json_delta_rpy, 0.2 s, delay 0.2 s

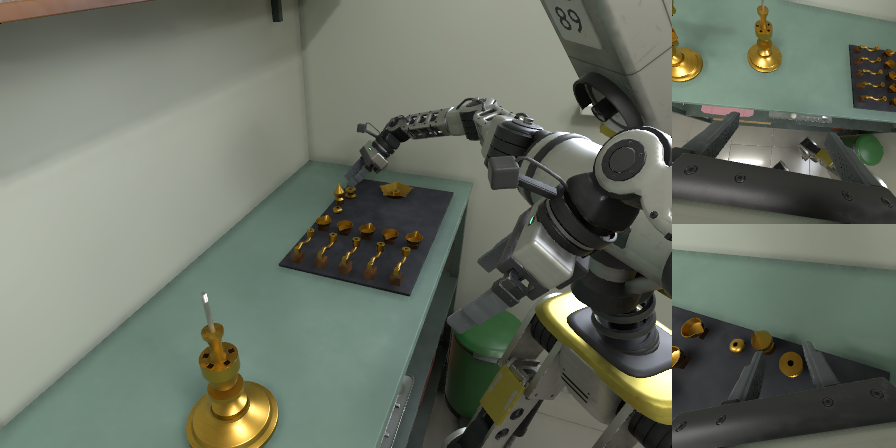R 148 -784 69, 71 -14 -69, -21 -98 -1, 48. L 313 47 327, 37 -44 -82, -76 -65 0, 110. Base. Camera 593 381 665, -27 -81 -52, -94 34 -3

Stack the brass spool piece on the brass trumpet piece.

{"right": {"position": {"x": 0.2, "y": 0.0, "z": -0.8}}}
